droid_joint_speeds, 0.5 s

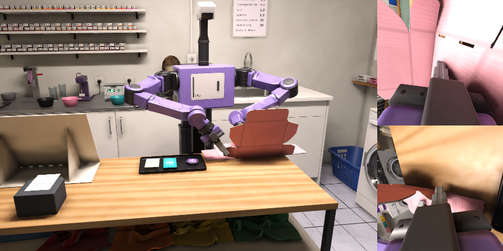R joints 84 44 81 98 -75 -46 67, 567 -62 899, 28 57 -78, -1 -81 -59, 0. L joints 85 37 62 124 -149 -87 42, 505 70 876, 85 -13 -52, -51 8 -86, 0. Torso joints 745. Base. Camera 1702 -527 1384, -93 24 -28, 26 97 -1

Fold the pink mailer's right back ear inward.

[0.03, -0.40, -0.02, -0.17, -0.18, 0.02, 0.34, 1.00, 0.00, 0.00, 0.00, 0.00, 0.00, 0.00, 0.00, 1.00, 0.002, 0.000, 0.000, 0.000]
